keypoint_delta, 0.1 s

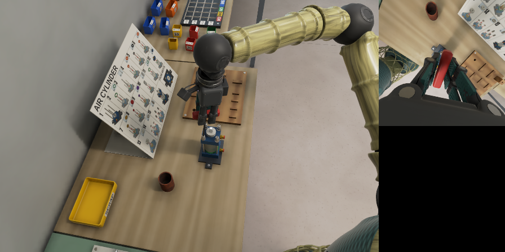R 3 673 495, -9 100 -2, -17 1 98, 22. Base. Camera 921, -5 83 56, 100 7 0

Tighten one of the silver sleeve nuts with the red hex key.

R500500500499499500499499500 B500500500
